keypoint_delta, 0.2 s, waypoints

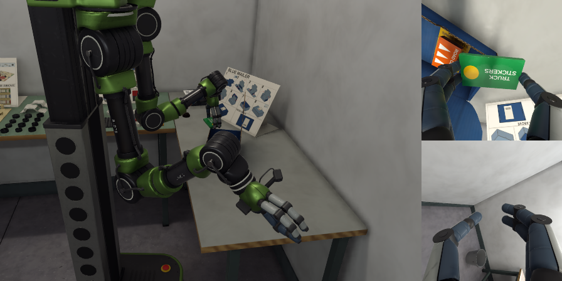R 197 494 542, 69 29 -66, -12 -86 -50, 33, tips 0 -26 146, 12 25 147, -12 25 146. L 33 684 1535, 6 100 2, -36 0 93, 95, tips 0 55 146, 12 -57 147, -12 -57 147. Base. Camera 1613, 2 46 89, 100 -4 0

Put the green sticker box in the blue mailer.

R500500500501504502500496498t500500500i500500500m500500500 L532505439525501487465500502t500484501i500514501m500515501 B500500500
